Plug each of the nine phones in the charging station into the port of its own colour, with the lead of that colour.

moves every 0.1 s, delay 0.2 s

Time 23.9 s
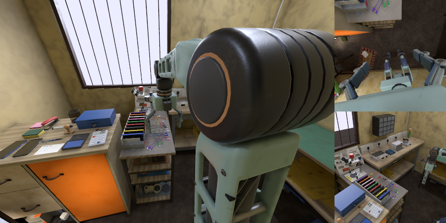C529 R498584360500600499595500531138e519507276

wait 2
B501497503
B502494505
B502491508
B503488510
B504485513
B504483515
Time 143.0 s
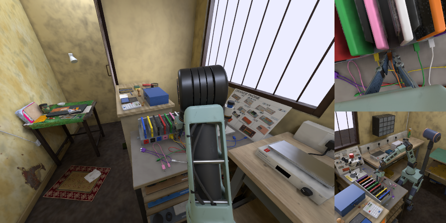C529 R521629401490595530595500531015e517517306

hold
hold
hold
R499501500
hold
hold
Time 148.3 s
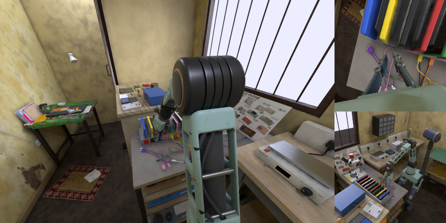C529 R480620384476595518557499582020e514513296

R473507491500488501500
R486507495
R496504498500498501500
R499502500
hold
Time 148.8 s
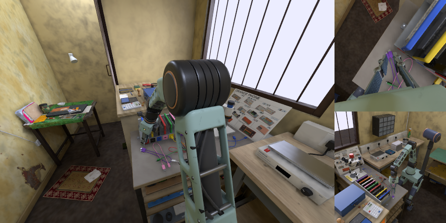C529 R465623378471595512537499593020e511514298

hold
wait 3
R501499500
hold
hold
hold
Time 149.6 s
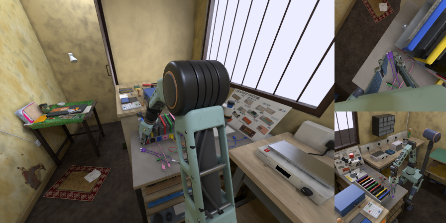C529 R465623379471595512536499593020e511514298

R497505495499500499500
R494511490499500497500
R490516486498500496500
R489519485498500497500
R491518490499500498500
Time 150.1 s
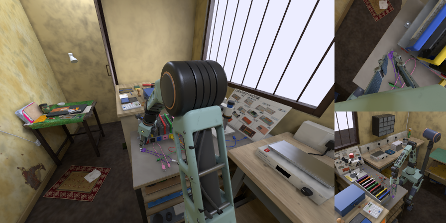C529 R463627375474596510536500593020e509515299

R494514496
R497509499
R499507500
hold
hold
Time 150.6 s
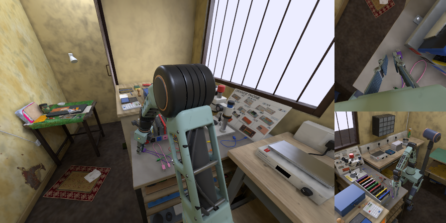C529 R460634372476597510536500593020e507516301

hold
R499501499
R498501497
R497501494
R497502493
R497502492
R497502491
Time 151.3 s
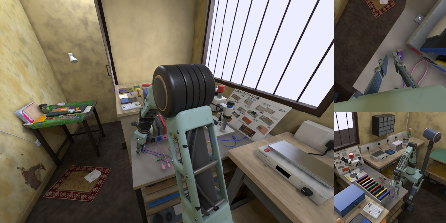C529 R459634371476597510536499593020e507516300

R497501492
R497500493
R498500493
R498501494
R498501496
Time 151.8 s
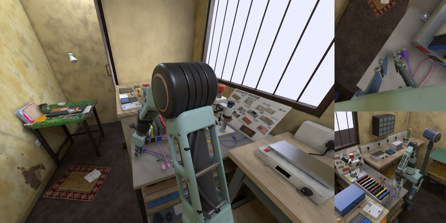C529 R458634367476597510536500593020e507515298

hold
hold
hold
hold
R502495500
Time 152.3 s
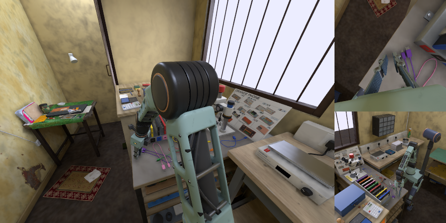C529 R457635365476597510536500593020e507514297

R504490502500501500500
R507485509500501501500
R510484517500500502500
R513483524501500502500
R513484526501501503500
